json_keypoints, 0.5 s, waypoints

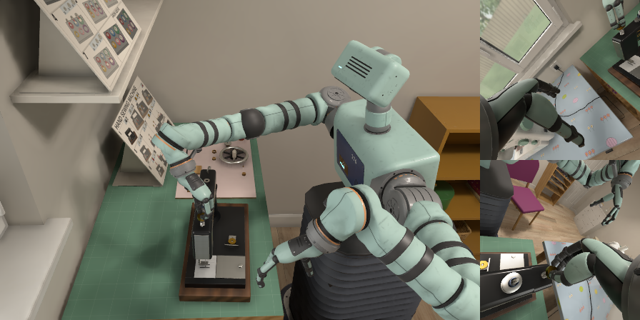R 550 92 272, -1 0 -100, -53 85 0, 7, tips 13 29 104, 21 49 105, 5 48 105. L 413 364 343, 0 0 -100, -100 0 0, 81, tips 13 10 103, 18 -89 104, 3 -90 105. Base. Camera 604 810 966, -16 -79 -59, -98 18 3
{"right": {"points": [550.3, 92.2, 392.3, 556.7, 80.9, 272.2, 542.6, 103.6, 272.3], "thumb": [12.9, 29.2, 104.4], "index": [20.5, 48.6, 105.2], "middle": [5.5, 48.5, 104.8]}, "left": {"points": [413.0, 364.2, 462.8, 362.3, 363.9, 342.9, 462.9, 364.1, 342.6], "thumb": [12.7, 10.3, 103.3], "index": [17.8, -89.0, 104.3], "middle": [3.4, -89.5, 105.2]}, "base": [0.0, 0.0, 0.000]}

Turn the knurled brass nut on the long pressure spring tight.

{"right": {"points": [549.7, 91.4, 387.9, 544.2, 79.1, 268.0, 553.9, 102.7, 267.8], "thumb": [13.0, 30.2, 104.1], "index": [20.6, 48.7, 105.2], "middle": [5.5, 48.2, 104.9]}, "left": {"points": [413.8, 363.0, 462.8, 363.1, 362.9, 343.0, 463.7, 363.0, 342.6]}, "base": [-0.1, 0.0, 0.000]}
